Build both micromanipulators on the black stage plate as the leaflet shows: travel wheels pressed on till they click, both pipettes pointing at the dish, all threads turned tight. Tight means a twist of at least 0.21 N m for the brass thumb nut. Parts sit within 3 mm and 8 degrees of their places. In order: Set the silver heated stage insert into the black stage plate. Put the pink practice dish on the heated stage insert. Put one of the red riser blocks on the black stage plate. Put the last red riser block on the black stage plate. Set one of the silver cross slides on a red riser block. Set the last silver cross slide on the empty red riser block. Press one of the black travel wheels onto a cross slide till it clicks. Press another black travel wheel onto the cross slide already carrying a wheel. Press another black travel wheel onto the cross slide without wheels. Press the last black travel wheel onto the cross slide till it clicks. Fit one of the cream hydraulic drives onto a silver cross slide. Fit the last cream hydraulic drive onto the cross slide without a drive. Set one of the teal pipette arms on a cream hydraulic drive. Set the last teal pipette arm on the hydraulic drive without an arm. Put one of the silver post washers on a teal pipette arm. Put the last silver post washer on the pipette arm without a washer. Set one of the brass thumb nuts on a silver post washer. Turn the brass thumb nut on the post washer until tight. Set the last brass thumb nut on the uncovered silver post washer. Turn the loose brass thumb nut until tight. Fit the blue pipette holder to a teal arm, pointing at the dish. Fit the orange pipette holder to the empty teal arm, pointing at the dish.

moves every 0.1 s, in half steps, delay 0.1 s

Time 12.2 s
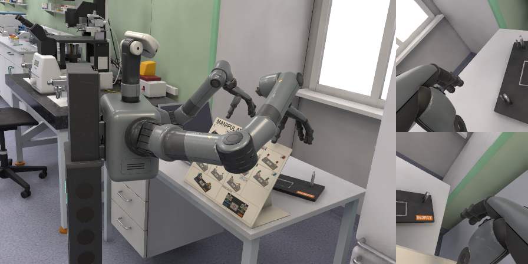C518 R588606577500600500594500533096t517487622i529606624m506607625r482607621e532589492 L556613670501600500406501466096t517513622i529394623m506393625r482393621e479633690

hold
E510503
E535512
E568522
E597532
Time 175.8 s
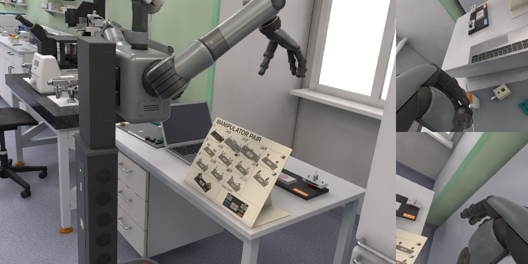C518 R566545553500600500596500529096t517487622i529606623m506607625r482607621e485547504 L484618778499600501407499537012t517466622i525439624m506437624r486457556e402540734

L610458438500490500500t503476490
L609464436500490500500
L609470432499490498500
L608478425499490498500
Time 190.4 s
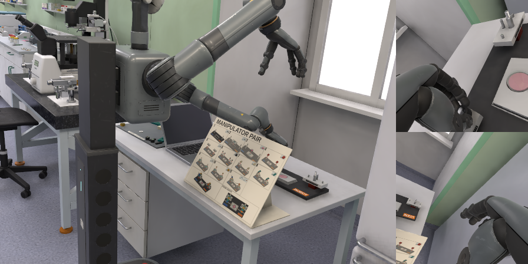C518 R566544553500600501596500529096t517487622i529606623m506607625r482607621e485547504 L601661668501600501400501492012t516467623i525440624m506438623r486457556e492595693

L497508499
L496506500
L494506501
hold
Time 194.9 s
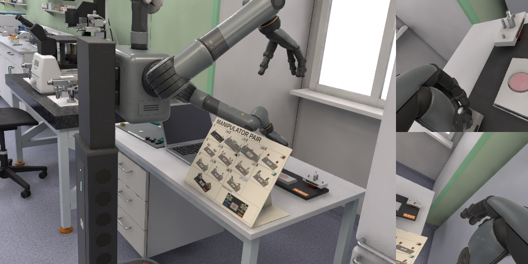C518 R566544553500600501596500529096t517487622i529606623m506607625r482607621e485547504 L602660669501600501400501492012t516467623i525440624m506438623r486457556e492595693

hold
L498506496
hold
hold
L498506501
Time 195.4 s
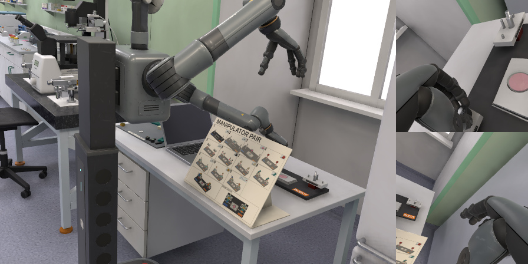C518 R566544553500600501596500529096t517487622i529606623m506607625r482607621e485547504 L602660668501600501400501492012t516467623i525440624m506438623r486457556e492596693

L498508501
hold
L500510500
hold
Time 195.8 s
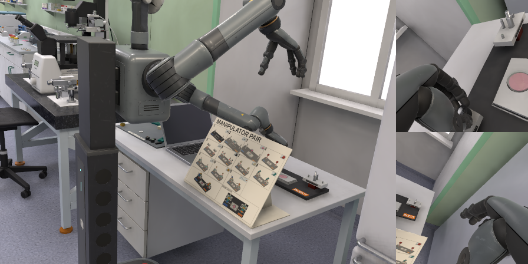C518 R566544553500600501596500529096t517487622i529606623m506607625r482607621e485547504 L602661668501600501400501492012t516467623i525440624m506438623r486457556e492596693

L500510500
hold
L498510501
L498510501501500502500
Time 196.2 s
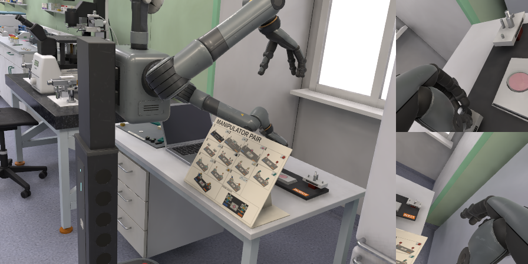C518 R566544553500600501596500529096t517487622i529606623m506607625r482607621e485547504 L602661668501600501400501492012t516467622i525440624m506438623r486457556e492596693

hold
L500506500
L500504500
hold
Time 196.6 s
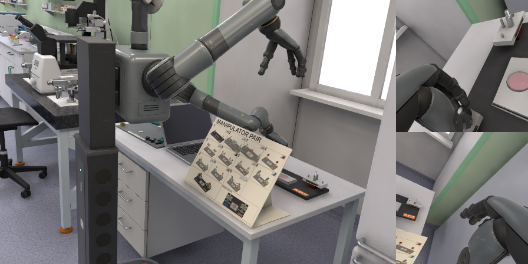C518 R566544553500600501596500529096t517487622i529606623m506607625r482607621e485547504 L602661668500600502400501492012t516467622i525440624m506438623r486457556e492596693

L500504500
L497502499
hold
L498502501
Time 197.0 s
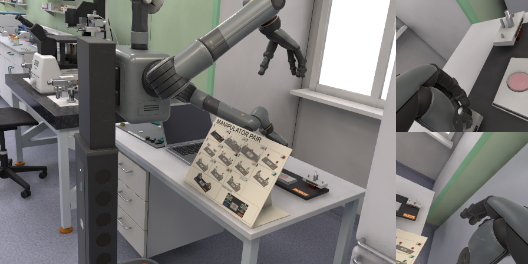C518 R566545553500600501596500529096t517487622i529606623m506607625r482607621e485547504 L601660668500600502400501492012t516467622i525440624m506438623r486457556e492596693

Lt505472488
L498504501
L498506501
L499506503
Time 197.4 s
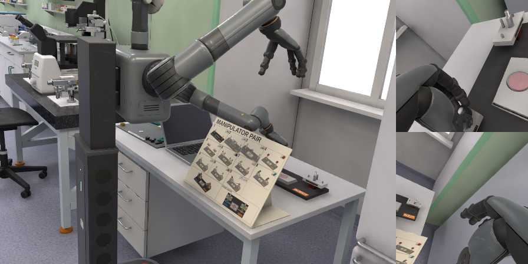C518 R566545553500600501596500529096t517487622i529606623m506607625r482607621e485547504 L601660668500600502400501492012t517467622i525440624m506438623r486457556e492596693

L498508501
L500508500
L502504504
hold
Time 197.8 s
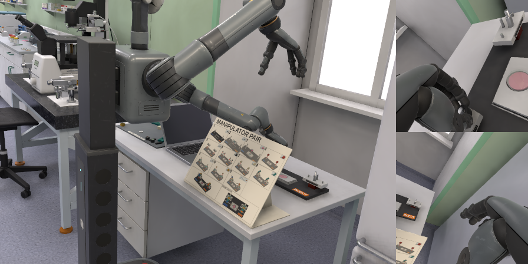C518 R566544553500600501596500529096t517487622i529606623m506607625r482607621e485547504 L601660669500600502400501492012t517467622i525440624m506438623r486457556e492596693

hold
L501504502
hold
hold
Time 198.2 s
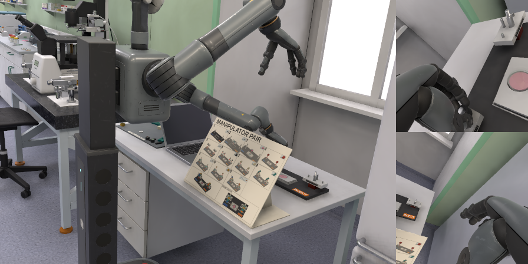C518 R566544553500600501596500529096t517487622i529606623m506607625r482607621e485547504 L602660669500600502400500492012t517467622i525440624m506438623r486457556e492596693

L501504502
L501506502
L501514502
L501520502
L501524502
L502526504
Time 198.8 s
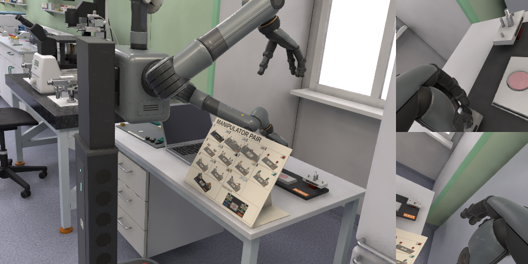C518 R566544553500600501596500529096t517487622i529606623m506607625r482607621e485547504 L602662669501600502400501492011t518467623i525440624m506438623r486457556e492596691

Lt503470487i499513495m500513495
hold
hold
L500512504
L500506504t502477491i499510497m500510497
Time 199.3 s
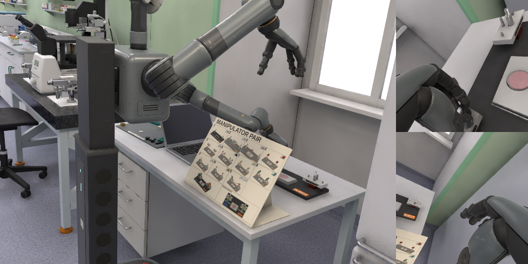C518 R566544553500600501596500529096t517487622i529606623m506607625r482607621e485547504 L602662669501600502400501492011t518467623i525440623m506438623r486457556e492596692

L502504504t501492498i500504499m500504499
Lt500501500i500499500m500499500
Lt500501500i500499500
Lt500501500i500498500m500498500
Lt500502500i500498500m500498500
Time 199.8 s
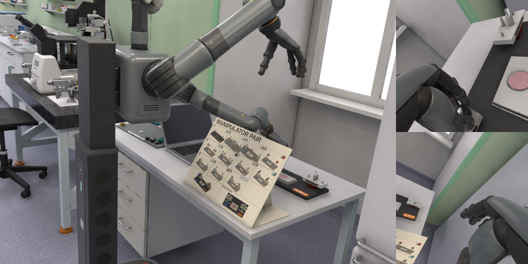C518 R566544553500600501596500529096t517487622i529606623m506607625r482607621e485547504 L602661669500600502400500492017t518470623i525438624m506436623r486457556e492596692

Lt500503500i500496500m500496500
Lt500504500
L499500503i500498500m500499500
L498482501t499504500m500502500
L498460501t499507500i500497500m500499500r500501502
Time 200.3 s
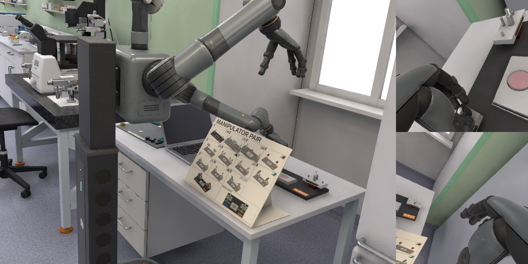C518 R566545553500600501596500529096t517487622i529606623m506607625r482607621e485547504 L602660669500600502400500492022t518473623i525435624m506434623r486457556e492596693

L490426503i500495500m500496501r500501505
L478402509t499504501i500495501m500495502r500501505
L462392517t500501501i500496501m500496502r500501505e476472573
L444392526t500500501m500498501r500501505e466472580
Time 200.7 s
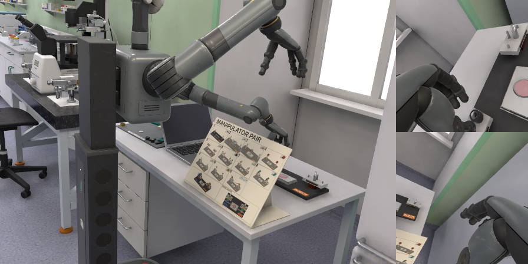C518 R566545553500600501596500529096t517487622i529606623m506607625r482607621e485547504 L597641671501600502400501492033t517479623i526429625m506429625r487459562e488592705

L430400540499502503500r500501505e454476582
L423410548499504503500m500499500e446478579
L417418558499504503500
L413426564499504503500
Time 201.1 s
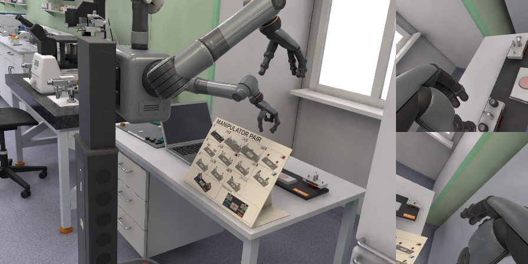C518 R566545553500600501596500529096t517487622i529606623m506607625r482607621e485547504 L581621681501600502400501494034t517478624i526428625m506428625r487460566e477587722

L412434569499506503500
L411440572499506503500
L409446577499506503500
L408452580499506503500e400464550
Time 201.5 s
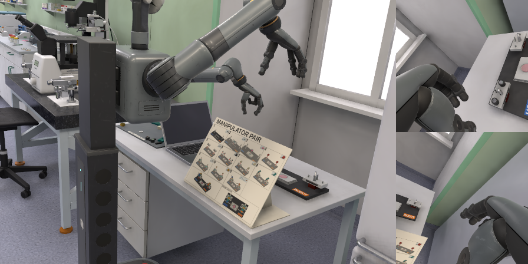C518 R566545553500600501596500529096t517487622i529606623m506607625r482607621e485547504 L562608697501600501400501498034t517478624i526428625m506428625r487460567e458583735

L407458583499506503500e394458542
L407464583499506503500e387454533
L407470583499508503500
L406474585499508503500
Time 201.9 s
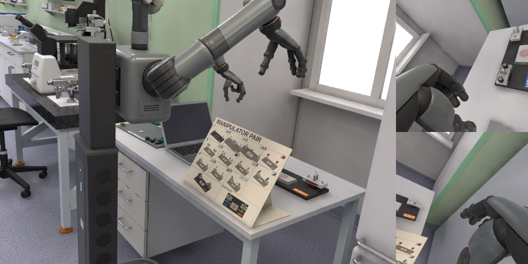C518 R566545553500600501596500530096t517487622i529606623m506607625r482607621e485547504 L542600714501600501400501502034t517478624i526428625m506428625r487460567e433573743

L406478588498506501500
L406482585498506501500
L428490566
L451494545499504503500
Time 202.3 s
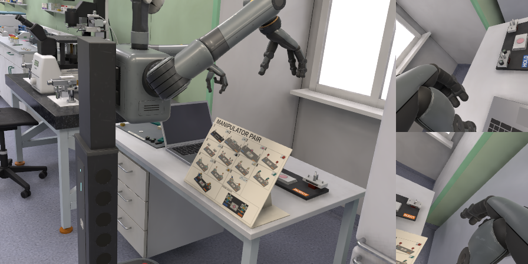C518 R566544553500600501596500530096t517487622i529606623m506607625r482607621e485547504 L524597730501600501400501506034t517478624i526428625m506428625r487460567e409558740

L464498536
L465498533
L463498532500502500500e469458478
L454500537500504500500e465524489
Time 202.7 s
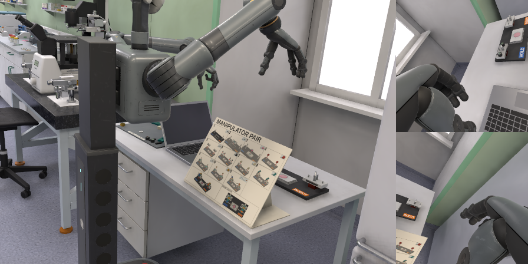C518 R567545553500600501596500529096t517487622i529606623m506607625r482607621e485547504 L515596739500600501400500509034t517478624i526428625m506428625r487460567e402547736

L439504549498506501500e456578493
L430508560
L418516568500504500500
L406524572501506502500
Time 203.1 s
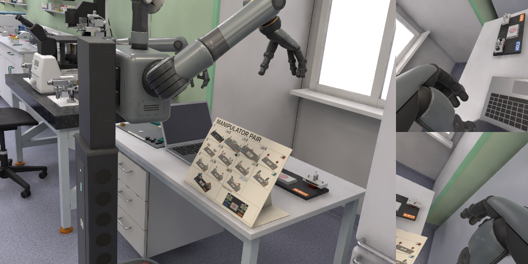C518 R566544553500600501596500529096t517487622i529606623m506607625r482607621e485547504 L503597749501600500401501511034t517478624i526428625m506428625r487460567e391565732

L400534568499506503500
L399544562499506503500e460550464
L402560550499506503500e460540462
L404574537
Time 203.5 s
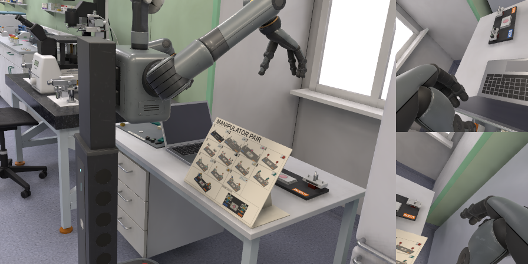C518 R566545553500600501596500529096t517487622i529606623m506607625r482607621e485547504 L479608764500600500401500516034t517478624i526428625m506428625r487460567e382577724

L412588516501504502500
L419598494
L434602471
L448604455e461526437
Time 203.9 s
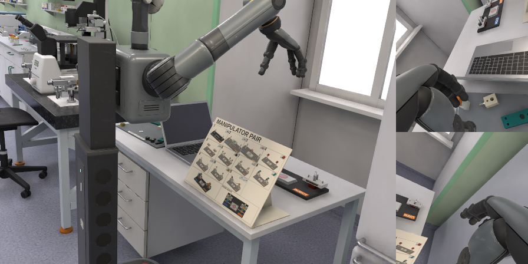C518 R566544553500600500596500529096t517487622i529606623m506607625r482607621e485547504 L461628764500600500402500517034t517478624i526428625m506428625r487460567e373587711

L460604439e464518438
L468600429
L479592423
L488584423
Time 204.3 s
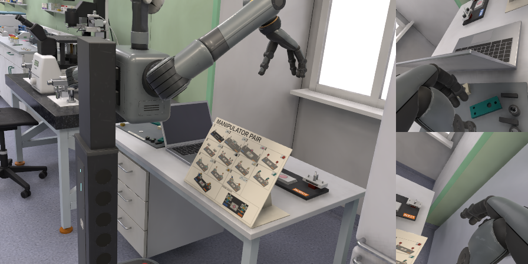C518 R566545553500600500596500529096t517487622i529606623m506607625r482607621e485547504 L454647752499600500402499517034t517478624i526428625m506428625r487460567e366591698

L493566438
L498544456
L499524476
hold
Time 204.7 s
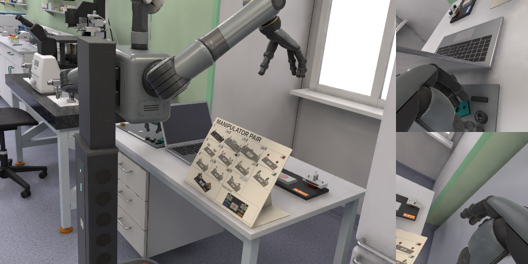C518 R566545553500600500596500529096t517487622i529606623m506607625r482607621e485547504 L453660739499600501402499518034t517478624i526428625m506428625r487460567e364593691

L500502500
hold
hold
L500512500499502498500
L498528501
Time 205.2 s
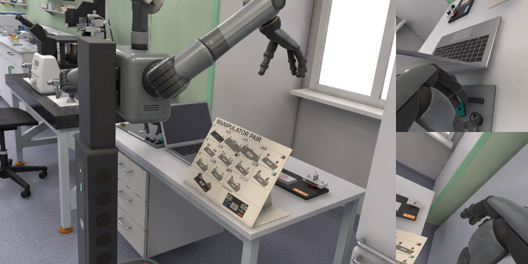C518 R566545553500600500596500529096t517487622i529606623m506607625r482607621e485547504 L453661739499600501402499518034t517478624i526428625m506428625r487460567e364593691

L498536501502502499500
L501536502t500497500i500503500m500503500
L500530500t500492500i499509500m500508500
L500522500t500488500i499512500m500512500
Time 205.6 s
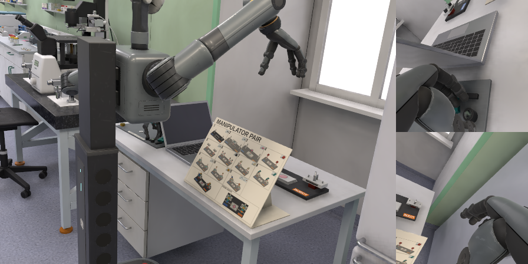C518 R566545553500600500596500529096t517487622i529606623m506607625r482607621e485547504 L453669740500600501402500519027t517475624i525432625m506431625r487460567e365596691

L500510500t501490498i500505499m500505498r500500499
L500504500t500500499i500503500m500502500r500500501
Lt501492498i499506499m500505499r500500499
Lt502479493i499514496m500512496r500500498
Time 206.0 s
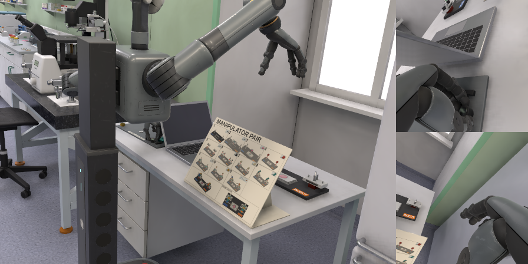C518 R566545553500600501596500529096t517487622i529606623m506607625r482607621e485547504 L453670740500600501402500519017t517470623i525437625m506437625r487460567e366596691

Lt504465485i498519492m500517492r500500497
Lt504465483i498520491m500517491r500500497
L500498500t504469487i499517493m500515493r500500497
L497484504t505472488i499515494m500514493r500500497
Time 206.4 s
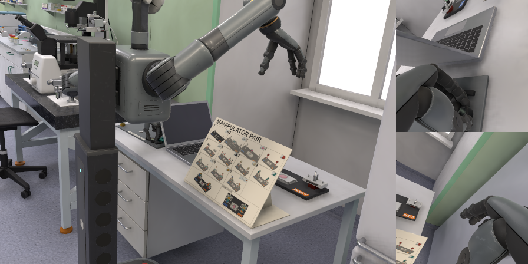C518 R566545553500600500596500529096t517487622i529606623m506607625r482607621e485547504 L453670740500600501402500519012t516468623i525440625m506439624r487460563e366596691

L494466510t504474490i499514495m500513494r500500497
L488442526t504477491i499513495m500511495r500500497
L484420544t503479493i499512496m500510496
L487406558498498501500t503481493i499511496m500509496r500499498
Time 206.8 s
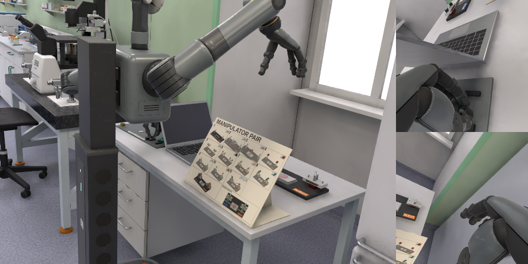C518 R566545553500600501596500529096t517487622i529606623m506607625r482607621e485547504 L451661744500600501402500519013t516468623i525439625m506439624r487460559e364592693

L495400565498496501500t503482494r500499498
L511396566500488500500i499510496
L527398563500480500500i499511496r500499499e514476546
L546402555498472501500t502480493
